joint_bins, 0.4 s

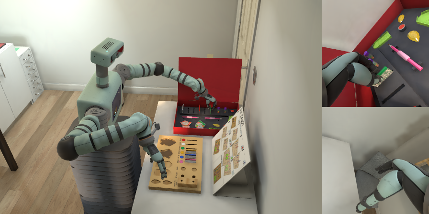R joints 97 115 -72 120 -137 109 -138, 400 -472 349, 0 0 -100, 64 -77 0, 81, tips 13 -10 103, 18 89 104, 3 90 105. L joints 57 61 -58 72 74 -50 44, 628 370 43, 0 0 -100, -100 0 0, 0, tips 12 -33 105, 17 -46 105, 3 -46 106. Torso joints 247. Base. Camera 562 -1288 1266, -13 80 -59, 99 14 -4

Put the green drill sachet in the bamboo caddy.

128 128 128 128 128 128 128 255 128 128 128 128 128 128 128 128 128 140 143 133 149 147 105 131 0 128 128 128 128 128 128 128 128 128 128 128 128 128
